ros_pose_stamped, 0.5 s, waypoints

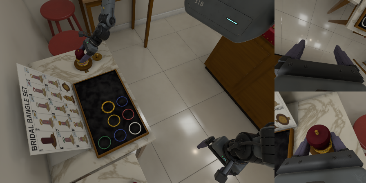R 420 -532 69, 72 -24 -65, -32 -95 0, 65. L 376 326 228, 3 -4 -100, -12 -99 3, 94. Base. Camera 643 169 829, -37 -33 -87, -73 68 5
right_pose: {position: {x: 0.4200, y: -0.5321, z: 0.0694}, orientation: {x: 0.895, y: -0.146, z: 0.416, w: 0.068}}
right_gripper: {position: 0.0649}
left_pose: {position: {x: 0.3763, y: 0.3258, z: 0.2281}, orientation: {x: 0.998, y: -0.060, z: 0.015, w: 0.017}}
left_gripper: {position: 0.0940}
base: {forward: 0.0000, left: 0.0000, turn_left: 0.000}

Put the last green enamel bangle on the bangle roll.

right_pose: {position: {x: 0.4162, y: -0.5312, z: 0.0722}, orientation: {x: 0.896, y: -0.147, z: 0.414, w: 0.068}}
right_gripper: {position: 0.0779}
left_pose: {position: {x: 0.3763, y: 0.3258, z: 0.2279}, orientation: {x: 0.998, y: -0.060, z: 0.016, w: 0.017}}
base: {forward: 0.0000, left: -0.0001, turn_left: 0.000}
